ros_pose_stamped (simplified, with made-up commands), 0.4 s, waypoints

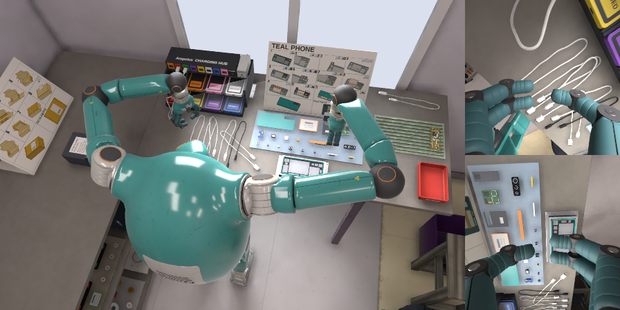R 360 -428 193, -1 1 -100, -100 -1 1, 18, tips 0 -18 129, 12 17 130, -12 17 131. L 384 142 120, -6 0 -100, 75 -66 -4, 21, tips 0 19 130, 12 -19 130, -12 -19 130. Base. Camera -354 -322 1348, 44 18 -88, 21 -97 -9
right_pose: {position: {x: 0.3597, y: -0.4276, z: 0.1935}, orientation: {x: 0.709, y: -0.705, z: -0.004, w: 0.001}}
right_gripper: {position: 0.0182}
right_thumb: {thumb_x: 0.0000, thumb_y: -0.0183, thumb_z: 0.1294}
right_index: {index_x: 0.0115, index_y: 0.0170, index_z: 0.1302}
right_middle: {middle_x: -0.0115, middle_y: 0.0169, middle_z: 0.1306}
left_pose: {position: {x: 0.3837, y: 0.1421, z: 0.1199}, orientation: {x: -0.910, y: -0.414, z: 0.025, w: 0.012}}
left_gripper: {position: 0.0210}
left_thumb: {thumb_x: 0.0000, thumb_y: 0.0193, thumb_z: 0.1297}
left_index: {index_x: 0.0115, index_y: -0.0186, index_z: 0.1303}
left_middle: {middle_x: -0.0115, middle_y: -0.0189, middle_z: 0.1305}
base: {forward: 0.0000, left: 0.0000, turn_left: 0.000}

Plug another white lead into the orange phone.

right_pose: {position: {x: 0.3597, y: -0.4277, z: 0.1934}, orientation: {x: 0.709, y: -0.705, z: -0.004, w: 0.001}}
right_gripper: {position: 0.0184}
right_thumb: {thumb_x: 0.0000, thumb_y: -0.0187, thumb_z: 0.1294}
right_index: {index_x: 0.0115, index_y: 0.0169, index_z: 0.1303}
right_middle: {middle_x: -0.0115, middle_y: 0.0168, middle_z: 0.1306}
left_pose: {position: {x: 0.3331, y: 0.1277, z: 0.0752}, orientation: {x: -0.990, y: -0.139, z: 0.019, w: 0.002}}
left_gripper: {position: 0.0212}
left_thumb: {thumb_x: 0.0000, thumb_y: 0.0192, thumb_z: 0.1297}
left_index: {index_x: 0.0115, index_y: -0.0185, index_z: 0.1303}
left_middle: {middle_x: -0.0115, middle_y: -0.0189, middle_z: 0.1304}
base: {forward: 0.0001, left: 0.0000, turn_left: 0.000}
